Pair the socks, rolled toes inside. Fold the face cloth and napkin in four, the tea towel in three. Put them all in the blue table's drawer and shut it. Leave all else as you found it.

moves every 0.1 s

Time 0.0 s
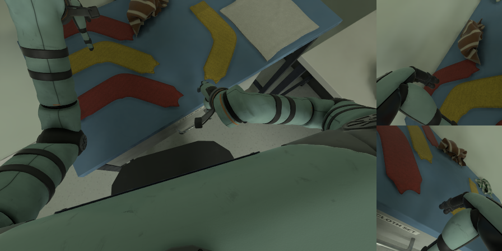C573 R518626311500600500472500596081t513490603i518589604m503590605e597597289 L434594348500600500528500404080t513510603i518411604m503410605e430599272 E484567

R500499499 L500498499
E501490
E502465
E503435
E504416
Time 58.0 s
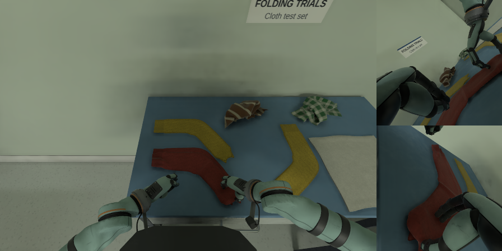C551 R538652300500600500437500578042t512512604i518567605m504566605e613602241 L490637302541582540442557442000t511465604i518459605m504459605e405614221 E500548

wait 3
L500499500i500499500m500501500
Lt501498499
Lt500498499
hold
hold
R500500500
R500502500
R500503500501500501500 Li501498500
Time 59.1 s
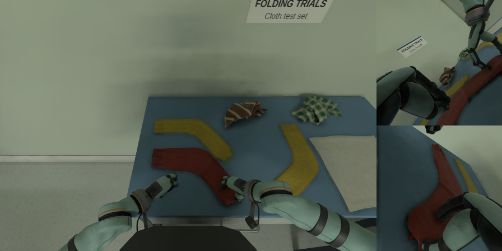C551 R538652300500600500437500578042t512512604i518567605m504566605e613602241 L490637302541582540442557442000t511466603i518460605m504460605e405614221 E500548

R500504500 Lt500498499
R500504499
R500502499
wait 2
R500500500t500506500i500495500m500495500
R499501501
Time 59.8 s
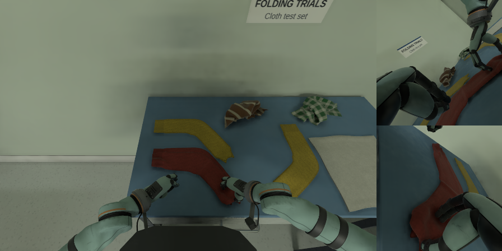C551 R538654300499600501437499578040t512513604i518566605m504566605e613602240 L490637302541582540442557442000t511466603i519460605m504460605e405614221 E500548

Ri500495500m500495500
R499500501500500500500t500504500i500495500m500495500
R499500501t500504500m500495500
R499501501i500495500m500495500
R499501501t500504500i500495500m500495500
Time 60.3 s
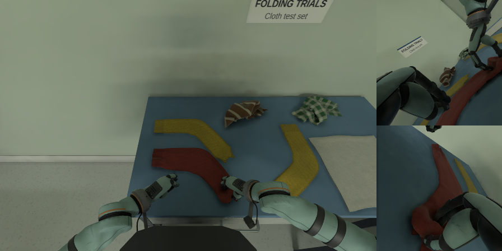C551 R537654301499600502437498578026t513520604i517559605m504558605e612603241 L490637302541582540442557442000t511466603i519460605m504460605e405614221 E500548

R499501501t500504500m500496500
R499501501t500504500i500495500m500496500
R499501501t500504500i500495500m500496500
R499501501t500504500m500496500
R499501501t500505500i500495500m500496500
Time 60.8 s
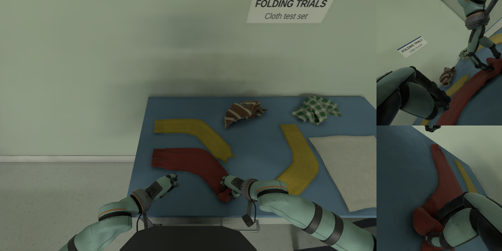C551 R536654302499600502437498578015t513525605i517552605m504552605e611603242 L490637302541582540442557442000t511466603i519460605m504460605e405614221 E500548

R499501501t500505500i500495500m500496500
R499501501t500505500i500495500m500496501
R499501501t500506500i500495500m500496501
Rt500506500i500495500m500495500
R500502500t500507500i500494500m500495500
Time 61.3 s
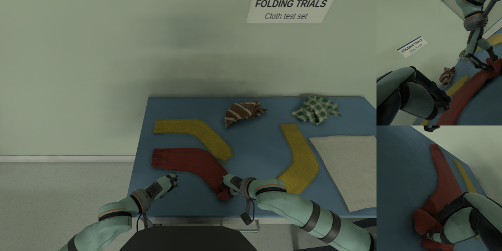C551 R535654303499600502437498578006t513529605i517547606m504547606e611604243 L490637302541582540442557442000t511466603i519460605m504460605e405614221 E500548

Rt500505499i500493499m500494500
Rt500504498i500493498m500499499
Rt501515496i500493498m500496498
Rt503531487i498484492m500492495
Rt505543477i497475486m501487493
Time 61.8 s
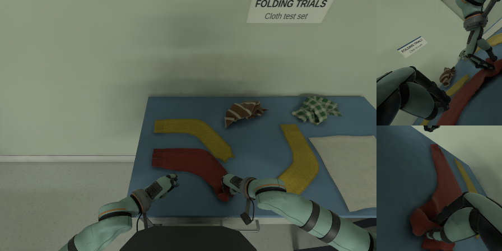C551 R535654303499600502437498578002t513529606i519543606m503544605e611604243 L490637302541582540442557442000t511466603i519460605m504460605e405614221 E500548

Rt506546472i496473484m501485492
Rm502486492
hold
hold
R500499500498500498500
R500497501496500497500i496473483
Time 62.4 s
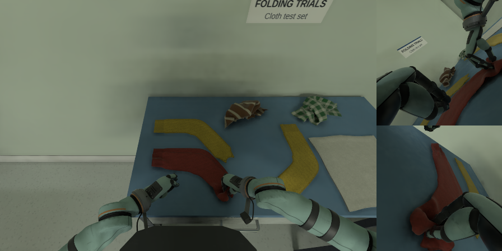C551 R535654303500600500437500578001t513530606i518543606m503544605e610604244 L490637302541582540442557442000t511466603i519460605m504460605e405614221 E500548

R499493502494500495500
R498490503492500493500
R496490504490500492500
R496492504489500491500
R496493504489500491500
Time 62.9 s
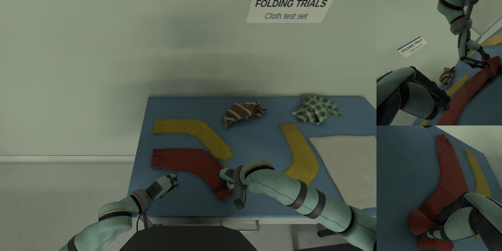C551 R534650304513598484439520576001t513530606i518543606m503544605e606604256 L490637302541582540442557442000t511465603i519460605m504460605e405614221 E500548

R496493504490500492500
R496494505490500492500m501486492
R495495505490500492500
R495496505490500492500
R495497506491500492500
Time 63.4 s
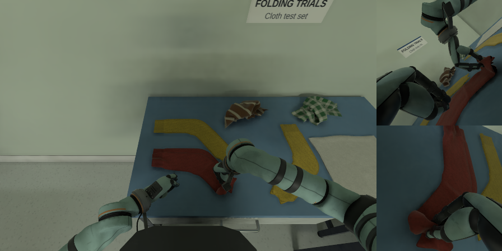C551 R532648307529589464444546569001t513530606i518543606m503544605e599602270 L490637302541582540442557442000t511465603i519459605m504460605e405614221 E500548

R496497504493500494500
R497498502495500496500
R499498501
hold
R500499499500500500500 Li499500500
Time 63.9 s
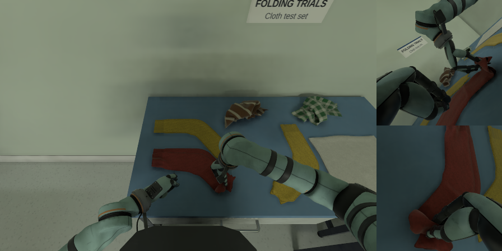C551 R532647308533585459447553566000t513530606i518543606m503543605e595601276 L490637302541582540442557442000t511465603i519459605m504460605e405614221 E500548

R500499499
hold
hold
hold
hold
hold
hold
hold
hold
hold
Li500501500
hold
Li500502499
hold
hold
hold
hold
hold
hold
Lt499498500
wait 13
Li499502499
hold
hold
hold
hold
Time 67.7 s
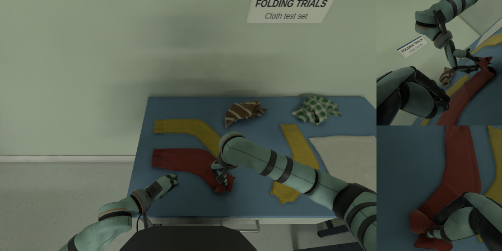C551 R532647308533585459447553566000t513530606i518542605m504543605e595601276 L490637302541582540442557442000t511465604i518459605m504459605e405614221 E500548

R499499500499500499500
R498499501497500497500
R497499503494500495500
R496500504493500494500 Lt500499499m499500500
R495500505492500494500
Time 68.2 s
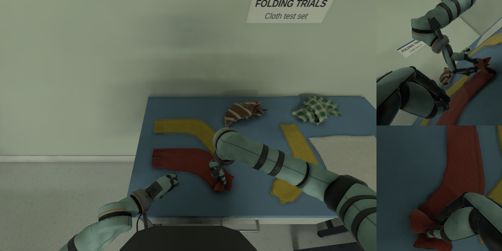C551 R530648309539579452451562561000t513530606i518542605m504543605e591599282 L490637302541582540442557442000t511465603i518459605m503459605e405614221 E500548

R495500505492500493500
R495500505492500493500
R495500505491501493500 Lm501500500
R496503505492500493500
R496505504493500494500
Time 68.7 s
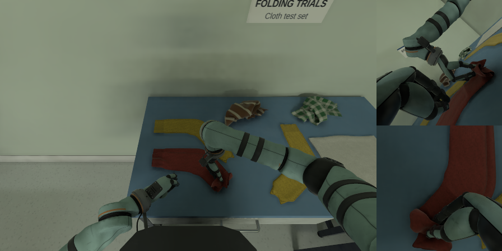C551 R528649312548564440460577550000t514530606i518542605m504543605e580595291 L490637302541582540442557442000t511465603i518459605m503459605e406614221 E500548

R497505503495500496500
R498503502497500498500
R500501500498500499500
hold
R500499499
hold
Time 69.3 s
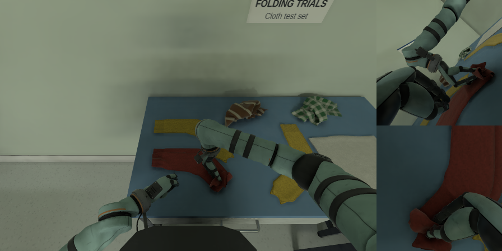C551 R527651313551557436464582544000t514530606i518542605m504543605e576595293 L490637302541582540442557442000t511465603i518459605m504459605e405614221 E500548

hold
hold
hold
hold
Lt500498500
hold
hold
Lt500498499
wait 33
L503499498
L507500497501501500500
R501499500e498503498 L511501496501502500500
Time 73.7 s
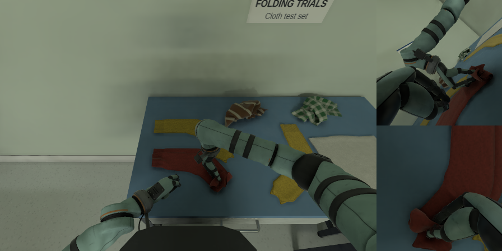C551 R527651313551557436464582545000t514530606i518542605m504543605e576595293 L492638301542582540442558443000t511465603i518459605m504459605e407615220 E500548

L515501495501502499500
R500499500 L517501495501502499500
R500498501 L518502495501503499500
R500498501 L518502495501503499500
L518502496501502499500
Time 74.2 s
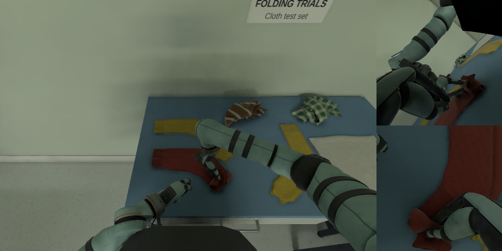C551 R527651313551557436464582544000t514530606i518542605m504543605e575595292 L501639299545580540440560447000t511465603i518459605m504459605e412617221 E500548

R500499500 L518502497501502499500
R500499501 L518502497501503500500
R499498501 L518503497
R499498501 L518503497500502499500
R500499501 L518503498
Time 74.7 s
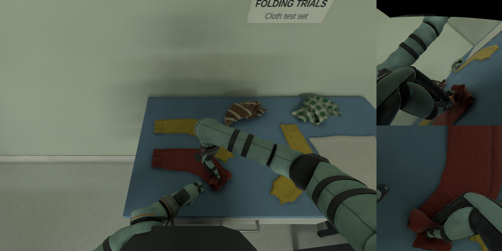C551 R527651314551557436464582545000t514530606i518542605m504543605e574595293 L511642298547579539439561450000t511465603i518459605m504459605e419620223 E500548

R500499501 L518503499501501499500
R500499501 L518504500
R499499501 L517504503
R499499501500500499500 L515503507
R499499502499500499500 L513503509
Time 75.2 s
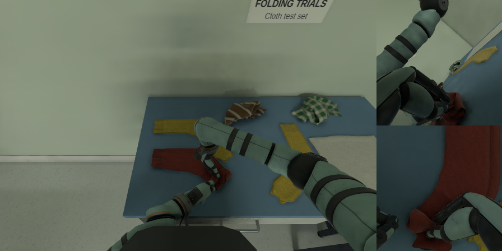C551 R527651315551557436465582544000t514530606i518542605m504543605e573595293 L520644300548579539439562451000t511465603i518459605m504459605e428622226 E500548

R499499502499500499500 L511503511
R499499501499500499500 L510503512
R499499500499500499500 L507502510
L504500506
R500498500 L501499502t501492497i499508497m500506498
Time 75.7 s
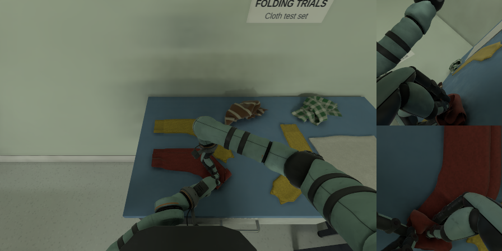C551 R526651316552555434466584543000t514530606i518542605m504543605e571594294 L525646305548578539439562451000t511465603i518459605m504459605e432623232 E500548

L500499500t503478489i498517492m501510495
Lt506466479i496525485m501514492
L500499499t507466478i496524484m502513492
hold
Li497520486
hold
L500499498t508468479
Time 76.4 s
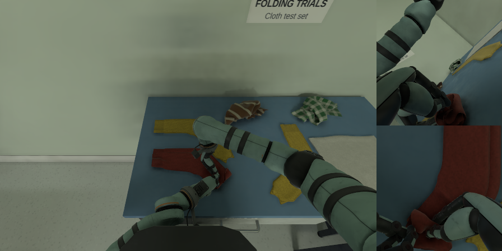C551 R526651316552555434466584543000t514530606i518542605m504543605e571594294 L525646305548579539439562451000t511460602i517465603m503461605e433623232 E500548

hold
hold
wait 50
L500500500
L499501501
L499503502
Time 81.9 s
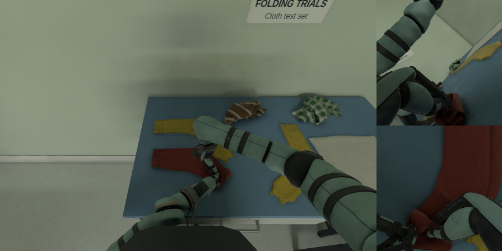C551 R526651316552555434466584543000t514530606i518542605m504543605e571594294 L525647306548579539439562451000t511459602i517465603m503461605e432623232 E500548

L499505502
L499505502500501500500
L499506503
L500506503
L500505502
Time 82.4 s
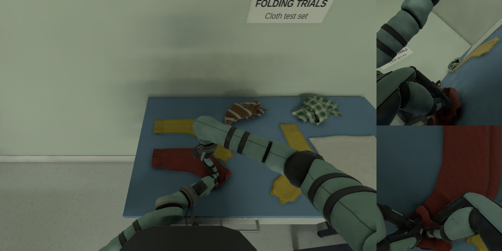C551 R526651316552555434466584543000t514531606i518543605m504543605e571594294 L525651307548579539439562451000t511460602i517465603m503461605e432623235 E500548

L500504502
L500502502499500500500
L500501501
hold
hold
